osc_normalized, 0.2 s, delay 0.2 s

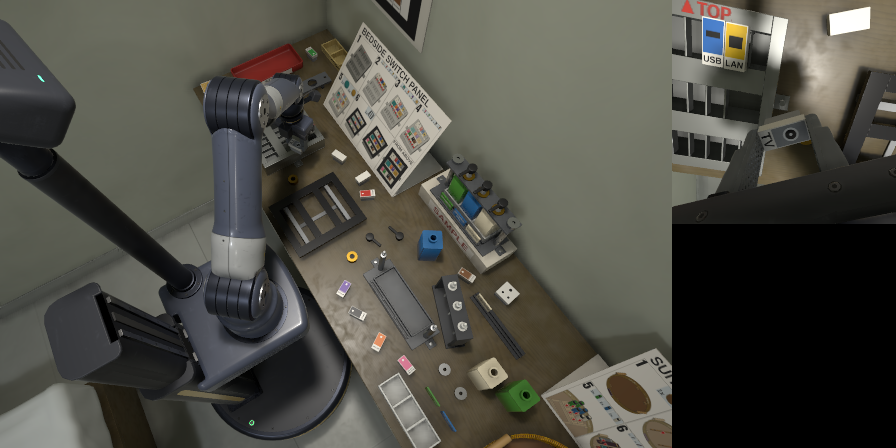R 383 383 113, 0 0 -100, 46 -89 0, 44. Base. Camera 138 -310 1122, 19 37 -91, 86 -51 -3

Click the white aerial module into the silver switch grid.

[0.106, 0.069, -0.015, -0.006, 0.006, 0.486, 0.38, 0.000, 0.000, 0.000]
